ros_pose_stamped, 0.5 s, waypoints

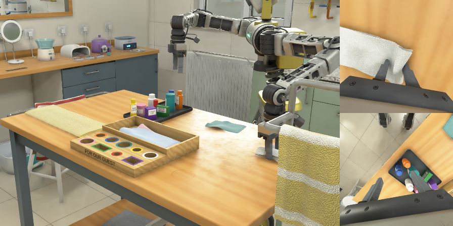R 429 24 183, 0 1 -100, -31 95 1, 75. L 84 586 16, -8 -7 -99, 73 67 -11, 38. Base. Camera 365 1830 553, 5 -95 -31, -100 -6 1
right_pose: {position: {x: 0.4290, y: 0.0245, z: 0.1828}, orientation: {x: -0.155, y: 0.988, z: 0.003, w: 0.000}}
right_gripper: {position: 0.0749}
left_pose: {position: {x: 0.0839, y: 0.5855, z: 0.0161}, orientation: {x: -0.403, y: -0.914, z: 0.050, w: 0.024}}
left_gripper: {position: 0.0383}
base: {forward: 0.0000, left: 0.0000, turn_left: 0.000}

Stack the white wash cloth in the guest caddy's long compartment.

right_pose: {position: {x: 0.4291, y: 0.0252, z: 0.1828}, orientation: {x: -0.155, y: 0.988, z: 0.003, w: 0.000}}
left_pose: {position: {x: 0.0781, y: 0.5806, z: 0.0130}, orientation: {x: -0.403, y: -0.912, z: 0.069, w: 0.035}}
left_gripper: {position: 0.0264}
